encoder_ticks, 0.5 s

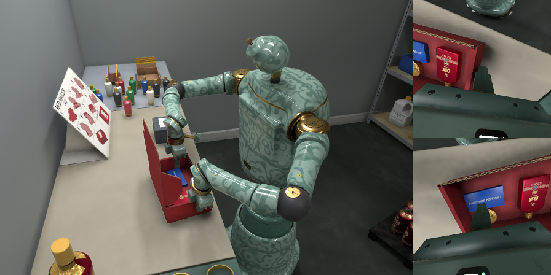R joints 89 24 -86 102 120 -113 116, 452 -70 80, 1 -1 -100, 3 100 -1, 0. L joints 89 48 -92 111 114 -88 86, 446 165 53, -1 -21 -98, 4 98 -21, 0. Torso joints 335. Base. Camera 731 879 875, -33 -76 -56, -92 39 1
3063,2321,1065,3205,3409,763,3370,0,3065,2588,996,3307,3345,1051,3027,0,335,0,0,2048

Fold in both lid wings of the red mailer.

3014,2313,1057,3189,3342,794,3346,0,3065,2589,996,3307,3345,1051,3026,0,335,0,0,2048
